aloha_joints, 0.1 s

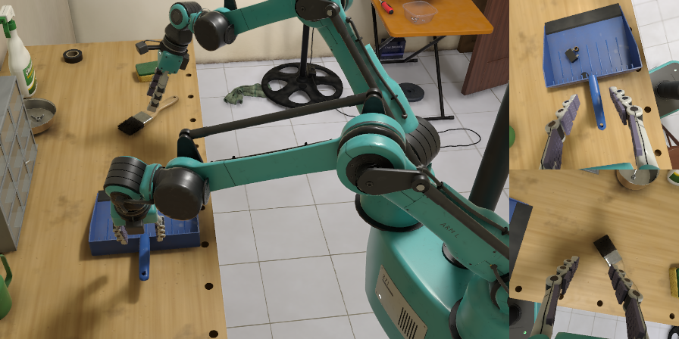R joints 61 42 121 18 74 -49, 435 -745 1001, 39 -10 -91, -25 -97 0, 60. L joints -33 53 112 20 83 107, 584 -286 987, -9 -34 -94, -97 25 0, 60. Torso joints 193. Camera 705 594 1933, -29 -69 -66, -93 38 2
[-0.578, 0.923, 1.963, 0.342, 1.452, 1.872, 0.52, 1.060, 0.727, 2.104, 0.311, 1.285, -0.856, 0.52, 0.193]

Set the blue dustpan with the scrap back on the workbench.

[-0.540, 0.855, 1.894, 0.387, 1.457, 1.834, 0.52, 1.060, 0.729, 2.104, 0.311, 1.285, -0.855, 0.52, 0.193]
